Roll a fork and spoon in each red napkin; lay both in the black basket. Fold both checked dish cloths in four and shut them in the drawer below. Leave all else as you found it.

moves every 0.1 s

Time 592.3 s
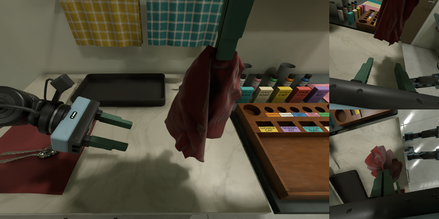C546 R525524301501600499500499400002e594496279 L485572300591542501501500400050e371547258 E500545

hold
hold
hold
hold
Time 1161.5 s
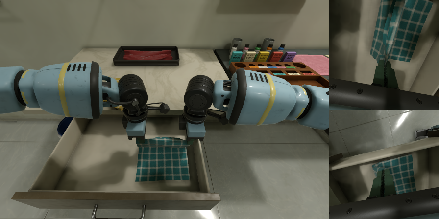C546 R528614322500600498500498400004e599550294 L485614323500600498500498400003e417538295 E500545

R500505486498500500500 L499506485498500500500
R500507487498500500500 L499508486
R500511487498500500500 L500510488498500500500
R500512488498500500500 L500512489497500500500
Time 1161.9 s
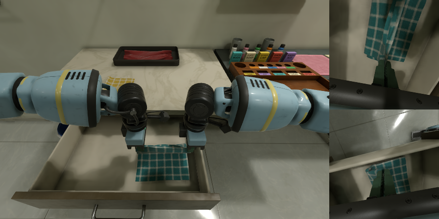C546 R528617316500600495500495400004e600551293 L485617317500600496500496400003e415540294 E500545

R500511489498500500500 L499511489497500500500
R499511488497500500500 L499511488498500500500
R499511489 L500511488498500500500
R500512491498499500500 L500512490497500500500e503504501
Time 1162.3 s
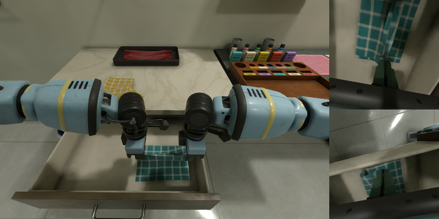C546 R528622311500600492499492400004e601554293 L485622311500600492500492400003e415543294 E500545

R500512493497500500500 L500512494
R500512494497500500500 L500512495498500500500
R500512493498500500500 L499513493497500500500
R500512494498500500500 L500512494
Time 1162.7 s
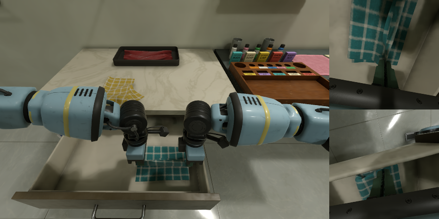C546 R528627308500599488500488401004e600558292 L485628309500599488500488401003e416546295 E500545

R500511495498500500500 L500511495498500500500
R500507497 L500507496
hold
hold
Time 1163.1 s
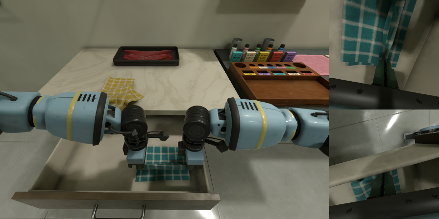C546 R528630306500599486500486401004e600560292 L485631307500599486499486401003e416548295 E500545

hold
R500503496498500500500 L500503497498500500500
R500507493497500500500 L500506493497500500500
R500509491496500500500 L500508491497500500500
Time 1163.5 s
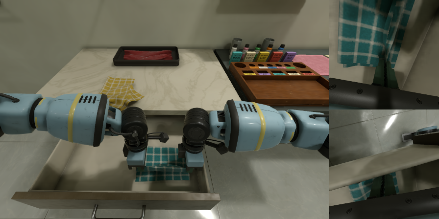C546 R528632304500599484500484401004e600561292 L485633305500599484499484401003e416549295 E500545

R499507492496500500500 L500508492497500500500
R500504495 L500505495
R500502498
hold
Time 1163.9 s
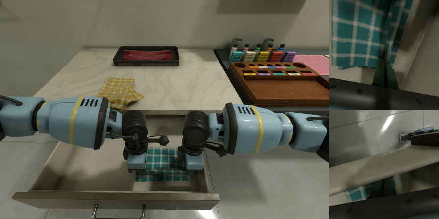C546 R527634303500598481499481402004e600563292 L485634303500598482499482402003e416550295 E500545

hold
R500500499500500500510 L500501499499500500511
R500501498500500500514 L500501498499500500515
R500501494499500500500 L500501494499500500500
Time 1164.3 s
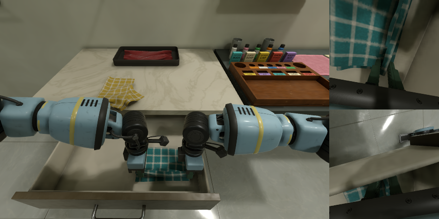C546 R527634302500598481499481402018e600563292 L485635303500598481499481402018e416551295 E500545

R500501491498500500500 L499501491498500500500
R500500491498500500500 L499501491
R500499492498500500500 L500499492498500501500
R500499493498500500500 L500499493497500501500
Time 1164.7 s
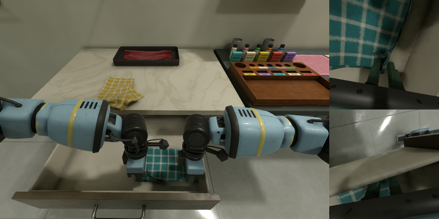C546 R527634298500597478499478403018e601564291 L485635299499597478500478403018e416551294 E500545

R500498494498500500503e500497501 L501498494498500500503
R500492497 L500493496
R500486500501500500500 L500486499501500500503
R500484501502500500500 L500483501502500500500
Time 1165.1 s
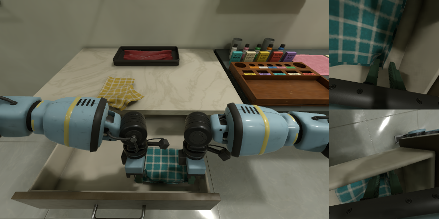C546 R527630297500597478500478403021e601561291 L485630298500597478500478403022e415550294 E500545

R500482503503500500503 L500482503503500500503
R500475508504500500500 L500476508504500500500e496481499
R500468513505500500503 L500468513505500500500e498476499
R501465515506500500500 L500464515506500500500
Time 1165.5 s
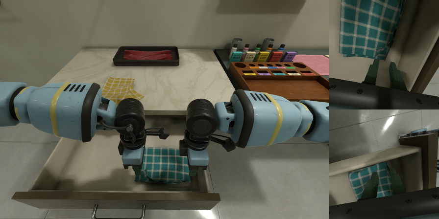C546 R527618301500599484499484401027e602555292 L485619302500599484500484401025e414542294 E500545

R500464515506500500503 L500464515506500500505
R500464515506500500500 L500464515506500500500
R500464515506500500500e500476501 L500464515506500500500
R500467512504500500500 L499467512504500500500
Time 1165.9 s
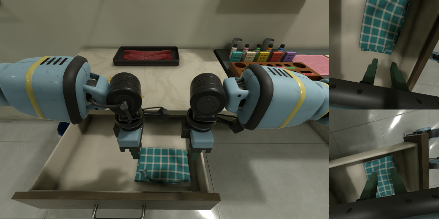C546 R528602308500600493499493400030e603546293 L485603308500600493500493400030e412533292 E500545

R499469510503500500504 L499469509503500500504
R498470508503500500500 L498470508503500500500
R498470507504500500500 L499470508503500500500e498482495
R498471507503500499500 L499471507503500500500e500481495
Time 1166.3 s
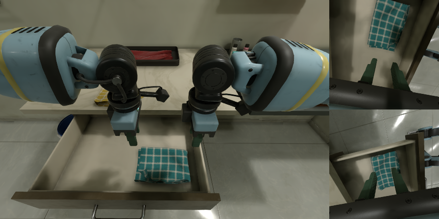C546 R527589311500600498499498400034e602538293 L484589312500600498500498400034e411525290 E500545

R499472507503500499500 L499472506503500500500
R499483504 L499483504
R500495501 L499495502501500501503
R500500501
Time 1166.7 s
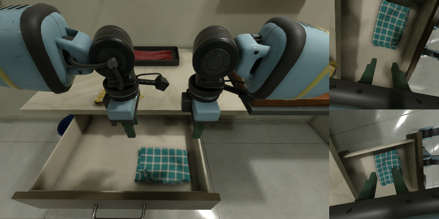C546 R526583312500600500499500400034e601534293 L484583313500600500500500400037e411521289 E500545

L500500500500500500500
hold
hold
hold
L504515500496504501494
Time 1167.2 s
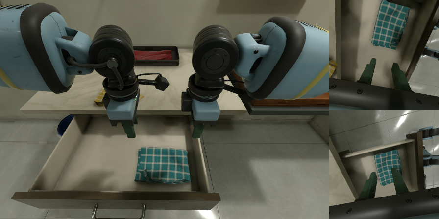C546 R526583313500600500499500400034e601534293 L484583313500600500500500400037e411521289 E500545

L508529500493509501500
L509535500491511501494
L508534501491510501500
L508533500492510501494
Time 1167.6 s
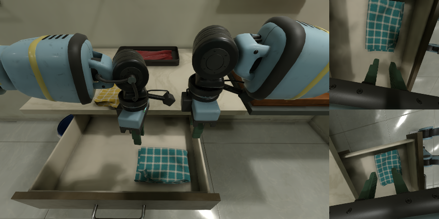C546 R526583312500600500499500400034e601534293 L487597313497599488486488402025e417530294 E500545

L509533500492510501500
L509533500492510502494e521521508
L508533500492510502500e523518507
L506530499492509502495e520519505
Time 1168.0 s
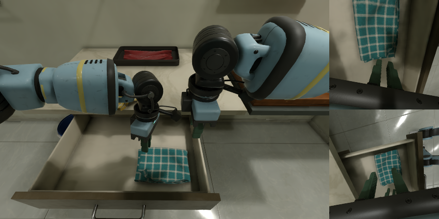C546 R526583312500600500499500400034e601534293 L491611313492597476471475408013e426540297 E500545

L503527497493508502500
L502527497493508502497
L502527497493508503500
L503526497493507503500
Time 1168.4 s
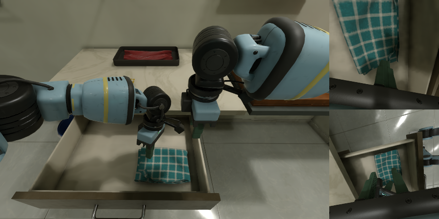C546 R526583313500600500499500400034e601534293 L492624312485593467462464415000e434549299 E500545

L503525497494507503500
L501521498
L499516499
R500500500 L499513499500500500500
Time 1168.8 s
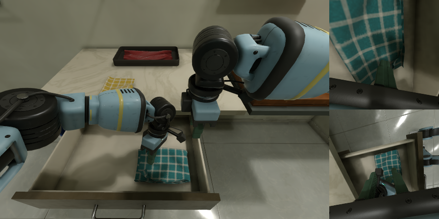C546 R526583313500600500499500400034e601534293 L492633311480591463458458420000e439555299 E500545

L500513499
L500508500
L500502500
L500500500
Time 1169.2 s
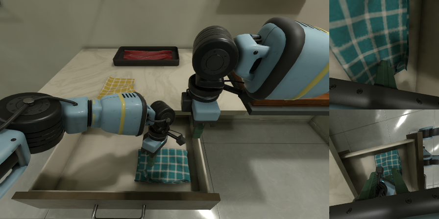C546 R526583313500600500499500400034e601534293 L492636311480591463458458420000e440557298 E500545

hold
L499500499
L497500496
L495500492
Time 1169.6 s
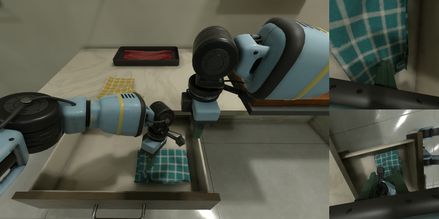C546 R526583313500600500499500400034e601534293 L492636310480591463458458420000e439557298 E500545

L494500490
L494500490
L494500490
L494500491
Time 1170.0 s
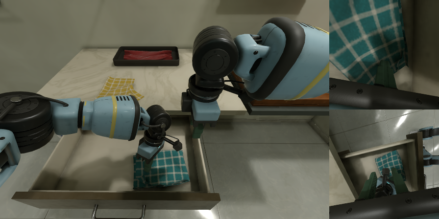C546 R526583313500600500499500400034e601534293 L489636305480591463458458420000e435557298 E500545

L494500492502499499500
L495500492504498498500
L495499492505497498500e486492499
L495499492505497498500
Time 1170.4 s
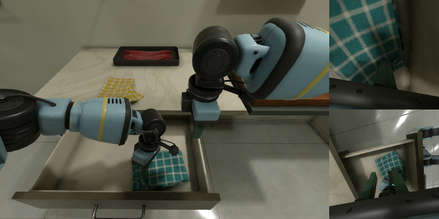C546 R526583313500600500499500400034e601534293 L487636302484593468459464416000e429555298 E500545

L495499493504497498500
L495500493504497498500
L497500496503498498500
hold
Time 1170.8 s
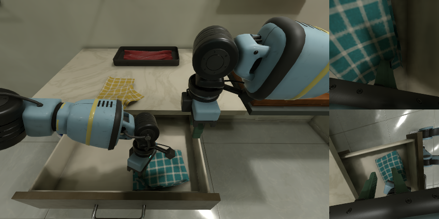C546 R526583313500600500499500400034e601534293 L485636299487595472461469413000e424553297 E500545

hold
L501500500
hold
hold
R497513500500500500504
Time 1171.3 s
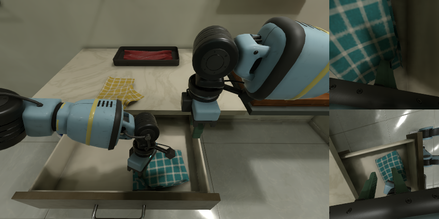C546 R526583313500600500499500400034e601534293 L485636299487595472461469413000e424553297 E500545

R494527501500500500506e496511503
R493532501e496513503
R494531501
R494531500
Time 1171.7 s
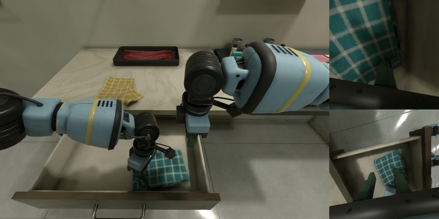C546 R524595313501600500500500400040e599540294 L485636299487595472461469413000e424553297 E500545

R493532500500500501504
R493531501
R494531501
R496530500e493512502
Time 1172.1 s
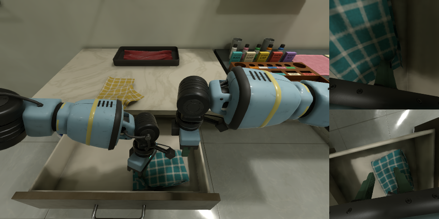C546 R521609313500600500500500400044e596548295 L485636299487595472461469413000e424553297 E500545

R497530500e495513501
R498530501e496516500
R499531500
R499530500
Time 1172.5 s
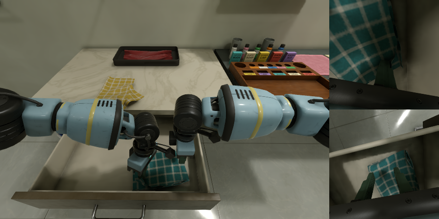C546 R520622313500600500500500400044e595554295 L485636299487595472461469413000e424553297 E500545

R498529500
R499523500
R500517500
R500514500
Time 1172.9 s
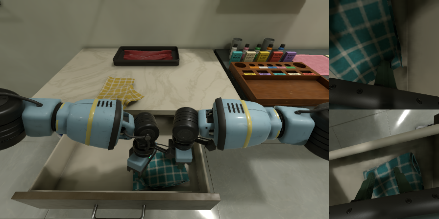C546 R520633313500600500500500400044e593560294 L485636299487595472461469413000e424553297 E500545

R500513499
R500508500
hold
hold
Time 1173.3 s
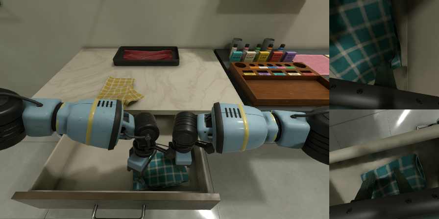C546 R520636313499600500500500400044e593562294 L485636299487595472461469413000e424553297 E500545

hold
hold
R500501500
R500502500
hold
hold
hold
R500502500
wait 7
